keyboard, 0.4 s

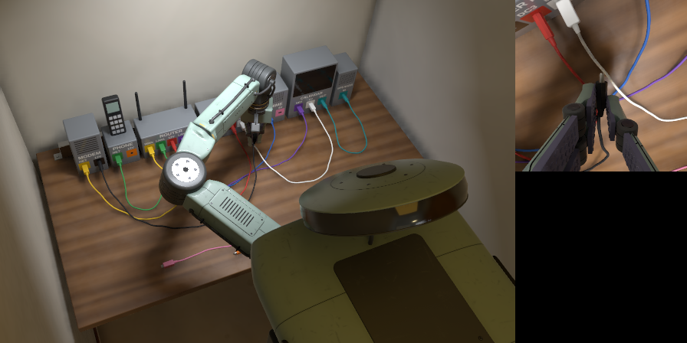R 60 1218 1062, 1 100 3, 100 -1 -5, 10. Base. Camera 2123, 4 79 61, 100 -6 0

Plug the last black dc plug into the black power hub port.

> a56 f17 w25 q17 x10
